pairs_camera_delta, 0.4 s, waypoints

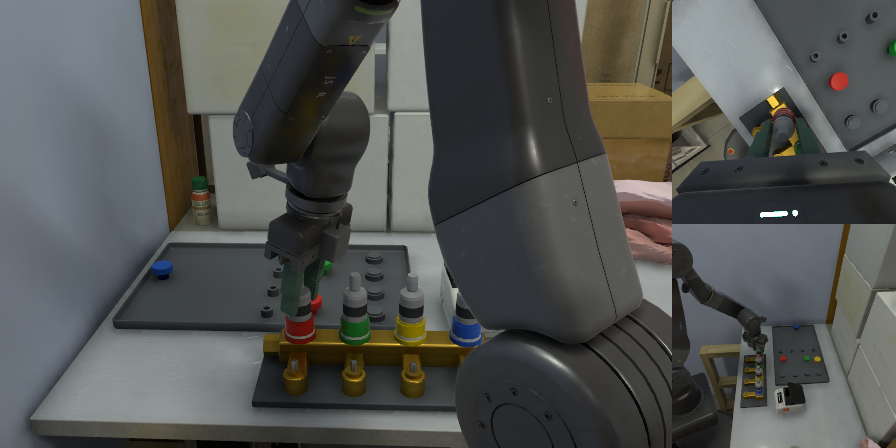R -45 90 748, -16 86 48, 53 -34 78, 34. Base. Camera 1228, -1 -92 -39

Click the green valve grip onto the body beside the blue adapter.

position x=+0 y=-13 z=-6 rotation rx=-0.5 ry=+0.0 rz=+0.1 grip=+10 | base forward=+0 left=+0 turn_left=+0.0
